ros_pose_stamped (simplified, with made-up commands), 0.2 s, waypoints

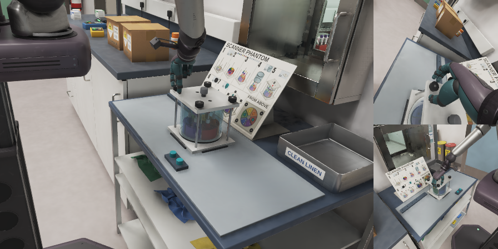R 452 117 959, 0 5 -100, 23 97 5, 42, tips 10 16 125, 24 73 125, 6 73 126, -10 40 66, -21 39 59. Base. Camera 49 -814 1317, 39 81 -44, 91 -41 6
pose: {position: {x: 0.4521, y: 0.1169, z: 0.9592}, orientation: {x: -0.118, y: -0.993, z: -0.027, w: 0.001}}
gripper: {position: 0.0419}
thumb: {thumb_x: 0.0102, thumb_y: 0.0159, thumb_z: 0.1246}
index: {index_x: 0.0237, index_y: 0.0727, index_z: 0.1253}
middle: {middle_x: 0.0059, middle_y: 0.0729, middle_z: 0.1256}
ring: {ring_x: -0.0100, ring_y: 0.0402, ring_z: 0.0659}
little: {little_x: -0.0211, little_y: 0.0387, little_z: 0.0591}
base: {forward: 0.0000, left: 0.0000, turn_left: 0.000}

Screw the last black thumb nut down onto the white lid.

pose: {position: {x: 0.4516, y: 0.1146, z: 0.9571}, orientation: {x: -0.118, y: -0.993, z: -0.027, w: 0.002}}
gripper: {position: 0.0375}
thumb: {thumb_x: 0.0151, thumb_y: 0.0207, thumb_z: 0.1245}
index: {index_x: 0.0236, index_y: 0.0729, index_z: 0.1253}
ring: {ring_x: -0.0101, ring_y: 0.0403, ring_z: 0.0657}
little: {little_x: -0.0207, little_y: 0.0391, little_z: 0.0583}
